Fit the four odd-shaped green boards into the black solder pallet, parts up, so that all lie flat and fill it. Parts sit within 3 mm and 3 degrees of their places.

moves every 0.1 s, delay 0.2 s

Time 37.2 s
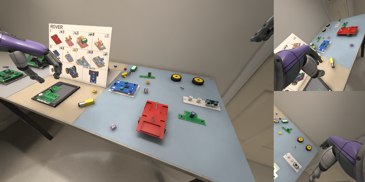C541 R593519320500600500509500600096t515488623i521606624m504606625r487607622e620515243 L427546320500600500424500435026t515474625i523433625m506433625r490460566e377528246 E505541

B504499428
B504499426
B504500425
B504500433
B504500444
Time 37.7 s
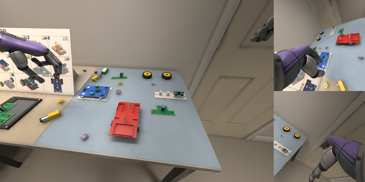C540 R593519320500600500509500600096t515488623i521606624m504606625r487607622e620515243 L427546320500600500424500435026t515474625i523433625m506433625r490460566e377528247 E505541

B503500455
B502500470
B501500486
hold
hold
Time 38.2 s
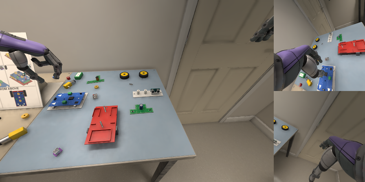C540 R593519320500600500509500600096t515488623i521606624m504606625r487607622e620515243 L427546320500600500424500435026t515474625i523433625m506433625r490460566e377528247 E505541

hold
hold
E501500
E516500
E544499
E574499
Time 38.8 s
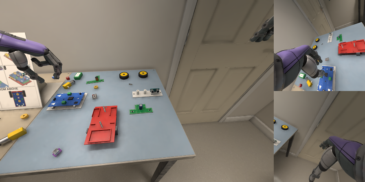C540 R593519320500600500509500600096t515488623i521606624m504606625r487607622e620515242 L427546320500600500424500435026t515474625i523433625m506433625r490460566e377528247 E505541

E593498
E590498
E564499
hold
hold
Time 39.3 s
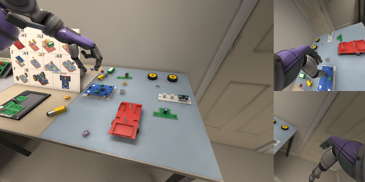C540 R620520280500600500545500589096t515488623i521606624m504606625r487607622e617515198 L466546341500600500405500468026t515474625i523433625m506433625r490460566e393528291 E527540

hold
hold
hold
hold
L508503509t500501500i500499501m500499500
L517507519500501500500t500507500i500493501m500493500
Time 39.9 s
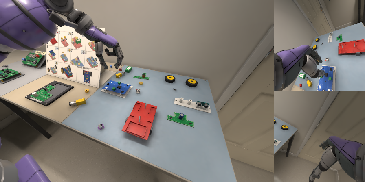C540 R624520271500600500552500585096t515488623i521606624m504606625r487607622e614515189 L475546343500600500403500475026t515474625i523433625m506433625r490460566e398528299 E531540

L528512531500503500500i500494500
L534515538500503500500
L538515541500503500500
L538515541500503500500i500499500e543499528
L538516542501503500500e547498526
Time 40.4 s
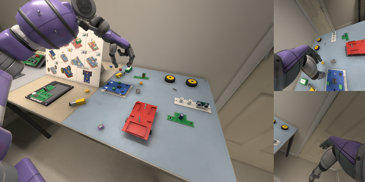C540 R624520271500600500552500585096t515488623i521606624m504606625r487607622e614515189 L489551359500600499402500479039t515481625i523427625m506426625r490460566e412528312 E531540

L539516543501503500500
L538518542
L534521538501502500500
L525528527
L515534516501501500500
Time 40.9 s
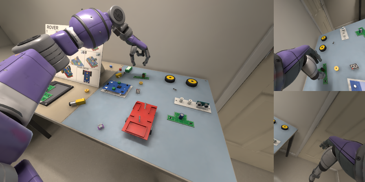C540 R624519271500600500552500585096t515488623i521606624m504606625r487607622e614515189 L508560380500600499401500484040t515481625i523426625m506426625r490460566e439529323 E531540

L506530508
L502522503
L500512501
L500505500
hold
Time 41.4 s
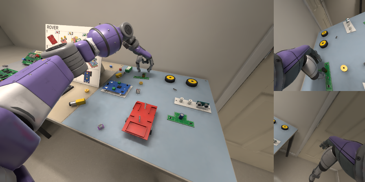C540 R624519271500600500552500585096t515488623i521606624m504606625r487607622e614515189 L512573384500600500401500485040t515481625i523426625m506426625r490460566e446534324 E531540

hold
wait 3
L499505501t500493500i500505500m500505500
L499510501
L499515501t500493500i500505500m500505500e498503499
L500515500t500494500i500505500m500505500
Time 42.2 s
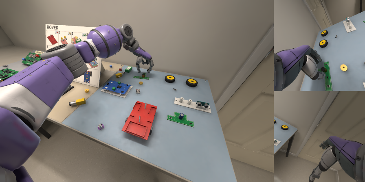C540 R624519271500600500552500585096t515488623i521606624m504606625r487607622e614515189 L511575384500600500401500485035t515478625i523428625m506428625r490460566e446535324 E531540

L500513500t500494500i500505500m500505500
L500509500t500495500i500505500m500505500
Lt500494500i500505500m500505500
Lt500494500i500505500m500505500
L500500500t500494500i500505500m500505500
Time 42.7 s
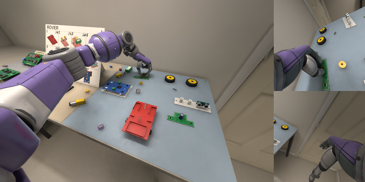C540 R624519271500600500552500585096t515488623i521606624m504606625r487607622e614515189 L511581384500600500401500485018t515469625i523436625m506436625r490460566e445537324 E531540

Lt500494500i500506500m500506500
Lt500497498i500501499m500501499
Lt500495498i500502499m500502499r500500498
Lr500500497
L500498500m500502499
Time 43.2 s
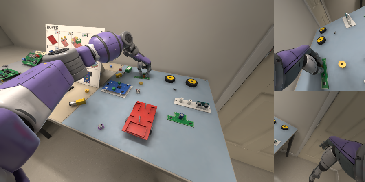C540 R624519271500600500552500585096t515488623i521606624m504606625r487607622e614515189 L511581385500600500401500485010t515465625i524440626m507440626r490460566e445537324 E531540

L500491500r500500497
L500482500
L500472500
L501466500
L501467500
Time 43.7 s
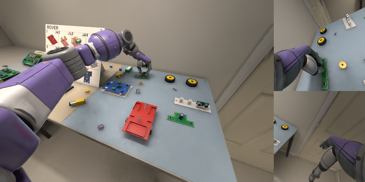C540 R624519271500600500552500585096t515488623i521606624m504606625r487607622e614515189 L511576384500600500401500485010t515465625i524440626m507440626r490460562e445534324 E531540

L500472500
L500478500
L500484500
L500492500
hold
